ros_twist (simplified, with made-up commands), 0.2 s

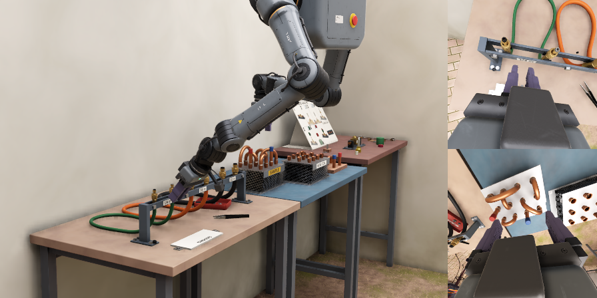R 475 -327 254, 0 0 -100, 0 -100 0, 94. L 226 475 137, 63 11 -77, 15 -99 -2, 20. Base. Camera -1073 1828 592, 62 -76 -16, -77 -63 1

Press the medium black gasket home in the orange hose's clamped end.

right_twist: {linear: {x: 0.000, y: 0.000, z: 0.000}, angular: {x: 0.00, y: 0.00, z: 0.00}}
right_gripper: {position: 0.094}
left_twist: {linear: {x: -0.044, y: 0.170, z: -0.139}, angular: {x: 0.03, y: -0.21, z: -0.01}}
left_gripper: {position: 0.020}
cmd_vel: {linear: {x: 0.000, y: 0.000}, angular: {z: 0.00}}
